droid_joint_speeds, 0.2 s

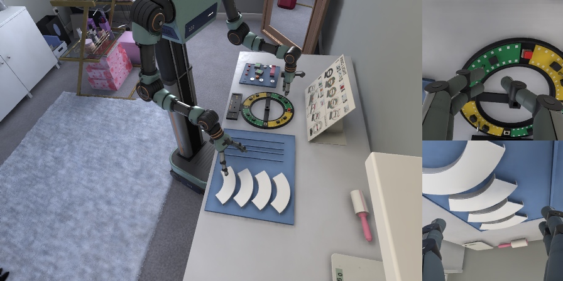R joints -13 10 101 9 -54 -88, 470 -290 137, 55 0 -83, 0 100 0, 126, tips 0 -75 146, 12 74 147, -12 74 147. L joints 6 10 81 10 -87 115, 445 304 95, 0 0 -100, 44 -90 0, 22, tips 0 20 145, 12 -19 147, -12 -19 147. Torso joints 880. Base. Camera 845 -866 1121, -42 48 -77, 81 58 -8

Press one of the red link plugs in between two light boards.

[-0.01, 0.00, 0.01, 0.00, 0.00, 0.00, 0.00, 0.000, 0.000, 0.000, 0.000, 0.000, 0.000, 0.000, 0.000, 0.000, 0.55, -0.47, -0.66, -0.49, 0.11, 1.11, 0.82, 0.000, 0.000, 0.000, 0.000, 0.000, 0.000, 0.000, 0.000, 0.000, 0.000, 0.000, 0.000, 0.00]
